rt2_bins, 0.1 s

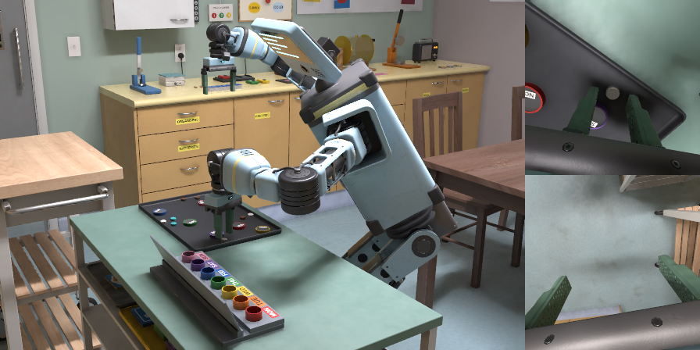R 524 -342 335, 1 0 -100, 76 65 1, 110. L 430 326 35, 1 1 -100, 54 84 1, 36. Base. Camera 223 1935 702, 6 -95 -29, -100 -6 0

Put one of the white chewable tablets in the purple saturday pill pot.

0 128 128 128 128 128 128 0 128 128 123 128 128 128 171 128 128 128
